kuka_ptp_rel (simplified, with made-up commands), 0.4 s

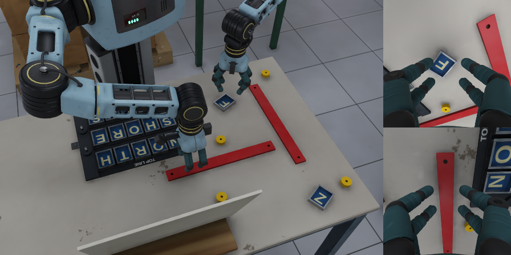R joints 93 34 -105 98 -89 77 83, 472 -111 58, -1 0 -100, -95 32 1, 38, tips 19 -28 131, 19 26 131, -19 26 131, -19 -26 131. L joints 100 51 -111 132 86 -76 -57, 339 145 71, -1 -1 -100, 74 67 -1, 41, tips 19 29 131, 19 -28 131, -19 -28 131, -19 28 131. Torso joints 706. Base. Camera 929 -454 900, -50 38 -78, 60 80 0

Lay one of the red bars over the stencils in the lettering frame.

R: PTP_REL {A1 2.34, A2 -0.43, A3 -2.12, A4 -0.05, A5 1.94, A6 -1.08, A7 -0.22}
R: GRIP(41.8)
L: PTP_REL {A1 2.80, A2 8.36, A3 -1.30, A4 -7.52, A5 2.79, A6 -1.30, A7 4.47}
L: GRIP(41.9)
SET_torso({t1 -4.5})
